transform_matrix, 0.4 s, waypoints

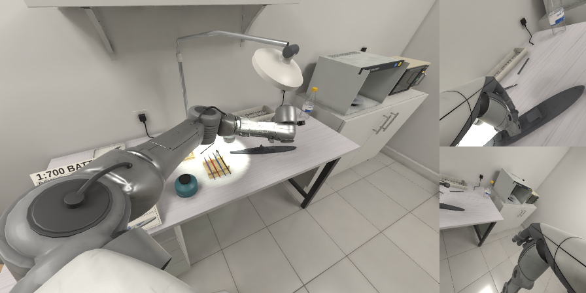R 603 -303 356, 0 0 -100, 100 0 0, 104, tips 9 -10 133, 25 112 135, 7 113 135, -11 113 131. L 827 215 83, -1 1 -100, -74 -68 0, 0, tips 18 -40 123, 19 -62 124, 7 -47 77, -11 -44 68. Base. Head 34 41. Camera 126 46 629, 62 43 -66, 57 -82 0
right matrix: -0.001 1.000 -0.003 0.603 1.000 0.001 0.000 -0.303 0.000 -0.003 -1.000 0.356; gripper: 0.104; thumb: 0.009 -0.010 0.133; index: 0.025 0.112 0.135; middle: 0.007 0.113 0.135; ring: -0.011 0.113 0.131
left matrix: 0.677 -0.736 -0.012 0.827 -0.736 -0.677 0.007 0.215 -0.013 0.004 -1.000 0.083; gripper: 0.000; thumb: 0.018 -0.040 0.123; index: 0.019 -0.062 0.124; middle: 0.007 -0.047 0.077; ring: -0.011 -0.044 0.068
base: 0.000 0.000 0.000
head: 0.602 0.720

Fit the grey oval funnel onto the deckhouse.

right matrix: -0.001 1.000 -0.002 0.603 1.000 0.001 -0.001 -0.303 -0.001 -0.002 -1.000 0.356
left matrix: 0.670 -0.743 0.005 0.831 -0.743 -0.670 0.005 0.211 -0.001 -0.007 -1.000 0.048; thumb: 0.018 -0.043 0.122; index: 0.019 -0.059 0.123; middle: 0.006 -0.047 0.077
